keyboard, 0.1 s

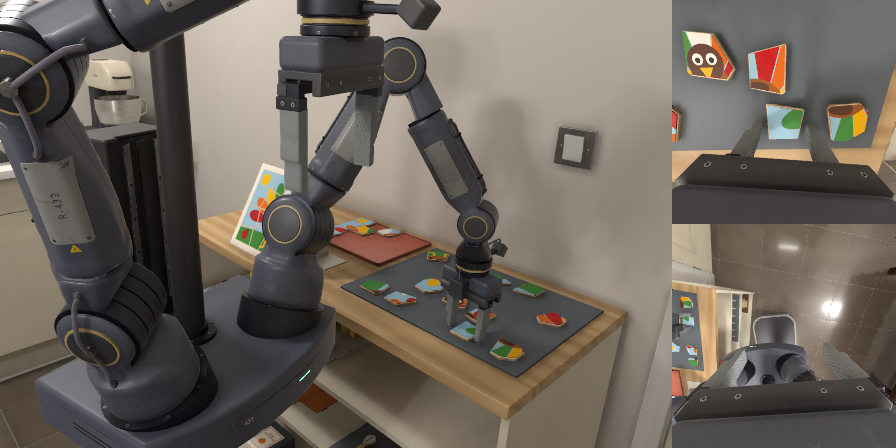R -1 134 527, 0 100 0, -55 0 -84, 110. L 267 562 941, 0 100 0, 59 0 -81, 61. Base. Camera 587, 1 35 94, 100 -2 0

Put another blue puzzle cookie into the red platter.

L> x17
